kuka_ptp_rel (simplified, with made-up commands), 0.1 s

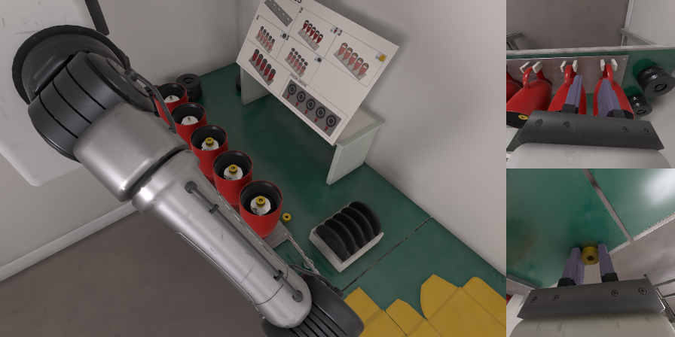R joints 29 58 -106 85 34 -28 99, 205 -425 778, 0 0 -100, -51 -86 0, 25. L joints 48 76 -115 136 27 -59 68, 169 330 1000, 0 0 -100, 23 97 0, 28. Torso joints 592. Base. Camera 22 -568 1691, 37 51 -78, 81 -59 0

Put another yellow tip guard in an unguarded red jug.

R: PTP_REL {A1 0.48, A2 1.47, A3 0.64, A4 3.52, A5 -0.60, A6 -2.27, A7 0.47}
R: GRIP(0.0)
